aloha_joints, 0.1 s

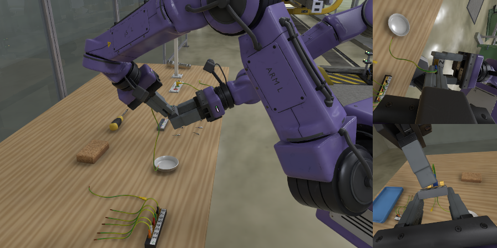R joints 136 -14 49 89 147 -15 9, 497 272 225, 39 84 -39, 91 -41 2, 49. L joints 155 13 -20 89 68 -102 -22, 501 299 254, -1 -68 -73, -32 -69 64, 4. Torso joints 678. Camera -135 623 563, 77 -47 -44, -52 -86 0
[2.698, 0.221, -0.352, 1.555, 1.186, -1.776, -0.378, 0.04, 2.379, -0.249, 0.847, 1.551, 2.568, -0.255, 0.155, 0.52, 0.678]

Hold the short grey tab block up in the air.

[2.722, 0.223, -0.372, 1.580, 1.198, -1.741, -0.408, 0.00, 2.388, -0.257, 0.838, 1.560, 2.581, -0.249, 0.159, 0.42, 0.678]
